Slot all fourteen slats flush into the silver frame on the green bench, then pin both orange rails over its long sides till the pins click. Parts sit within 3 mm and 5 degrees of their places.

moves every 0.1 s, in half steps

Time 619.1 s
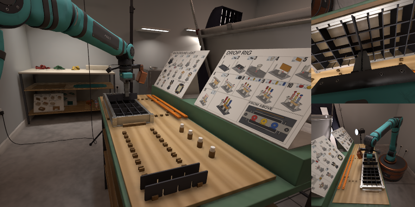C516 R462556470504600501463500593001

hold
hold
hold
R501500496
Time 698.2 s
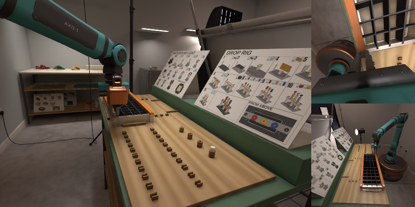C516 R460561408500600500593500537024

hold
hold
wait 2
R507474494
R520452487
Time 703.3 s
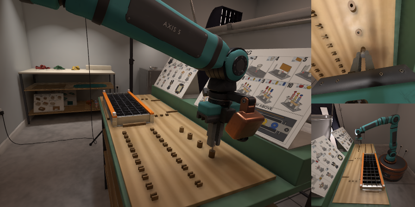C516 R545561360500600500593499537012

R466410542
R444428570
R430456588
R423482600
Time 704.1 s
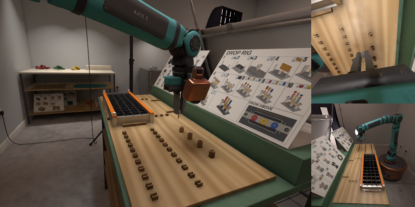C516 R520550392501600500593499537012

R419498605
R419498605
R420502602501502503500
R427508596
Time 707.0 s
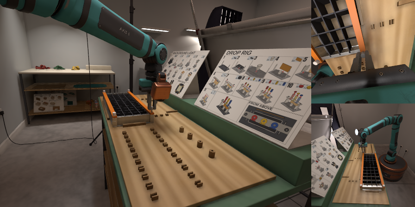C516 R497558423499600501593500537012

R499518497
R499520497
R500518496
R500520496
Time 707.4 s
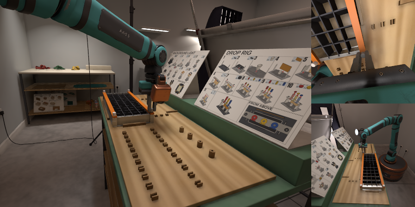C516 R497560423500600502593500537012

R500522496
R499524497
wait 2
R500508496
R500502496
R500498496
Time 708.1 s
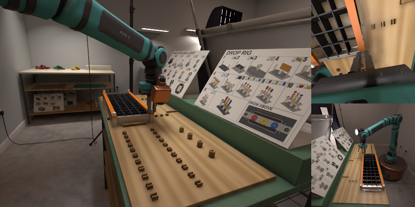C516 R497561423499600501593500537012

R500494496
hold
hold
R500494496500500500516
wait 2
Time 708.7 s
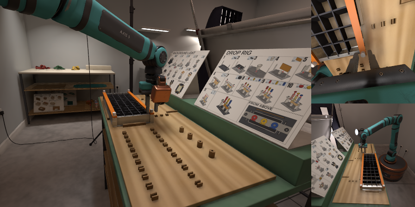C516 R498560422499600501593500537028

hold
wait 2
R497474501
R494448504500500500540
R486418514501500498540
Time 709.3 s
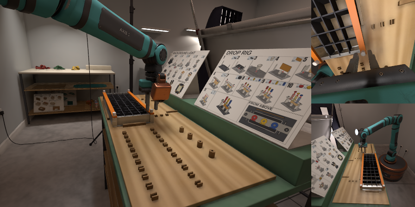C516 R497557423499600501593500537031

R475404525501500498540
R462402541500500500540
R452410552500500500538
R443422562
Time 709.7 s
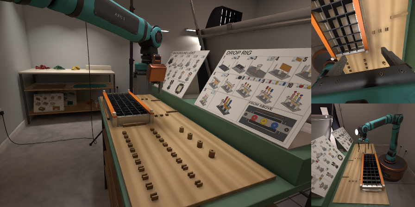C516 R491540430500600501593500537110

R437430568
R433438572
R430446574
R434456569
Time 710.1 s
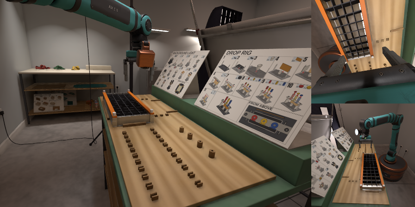C516 R480528443500600501593499537110

R442464561
R456474547
R468482532
R483490517
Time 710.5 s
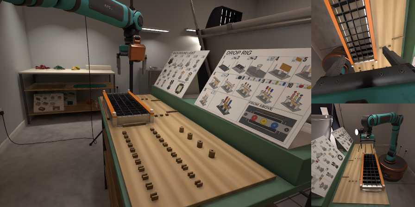C516 R471523453500600501593499537110

hold
R498496499
hold
hold
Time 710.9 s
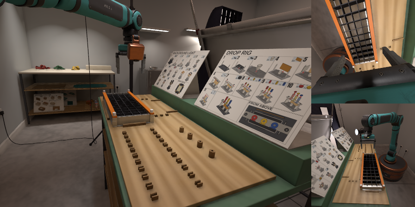C516 R470523454500600501593500537110

hold
hold
hold
hold
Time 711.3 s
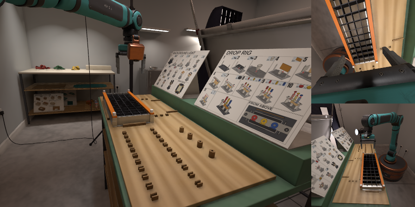C516 R470523454500600501593500537110

hold
hold
hold
hold
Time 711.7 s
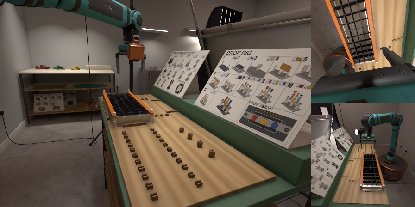C516 R470523454500600501593500537110

done
